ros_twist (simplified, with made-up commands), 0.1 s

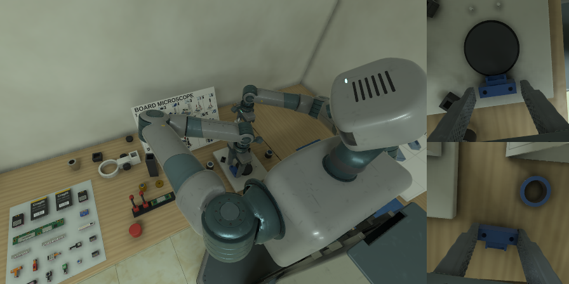R 607 -220 33, 0 0 -100, 100 -6 0, 57. L 386 -39 57, 0 0 -100, -100 2 0, 70. Base. Camera -17 361 909, 54 -35 -77, -46 -88 8

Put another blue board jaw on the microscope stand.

right_twist: {linear: {x: -0.070, y: -0.017, z: 0.093}, angular: {x: 0.02, y: -0.01, z: 1.25}}
right_gripper: {position: 0.047}
left_twist: {linear: {x: -0.001, y: 0.025, z: 0.219}, angular: {x: 0.00, y: 0.00, z: 0.00}}
left_gripper: {position: 0.070}
cmd_vel: {linear: {x: 0.000, y: 0.000}, angular: {z: 0.00}}
